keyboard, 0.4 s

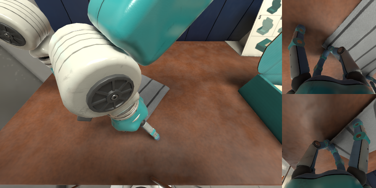R -17 271 111, 13 98 16, 60 -20 78, 0, tips 0 -6 123, 75 0 122, 0 5 122, -75 0 122. L -204 269 244, 11 98 14, 59 -18 79, 0, tips 0 5 123, 76 0 122, 0 -7 123, -75 0 122. Base. Head 0 52. Camera 286, 0 79 62, 100 0 0

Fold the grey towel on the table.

R> a4 f1 s6 k3 j3 z44 thumb 0 -40 10 index 17 0 -10 middle 0 46 16 ring -18 0 -10 L> a4 s6 k3 j3 z44 thumb 0 41 11 index 16 0 -10 middle 0 -47 17 ring -16 0 -10
